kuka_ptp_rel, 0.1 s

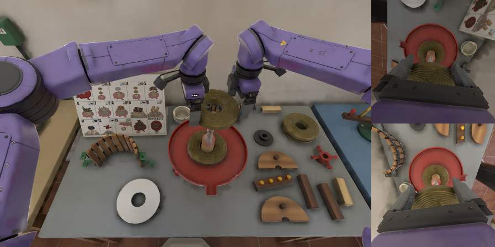R joints 114 38 71 91 75 105 96, 536 -168 335, 0 -1 -100, -98 -18 0, 94. L joints 110 11 77 79 79 104 132, 509 -16 335, -1 0 -100, 99 17 -1, 94. Torso joints 797. Base. Head 0 52. Camera 125 0 756, 62 0 -79, 0 -100 0

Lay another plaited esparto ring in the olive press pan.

R: PTP_REL {A1 -1.61, A2 0.19, A3 -0.28, A4 0.56, A5 -0.52, A6 -1.88, A7 1.28}
L: PTP_REL {A1 -1.56, A2 0.07, A3 -0.44, A4 0.56, A5 -0.67, A6 -1.65, A7 1.22}
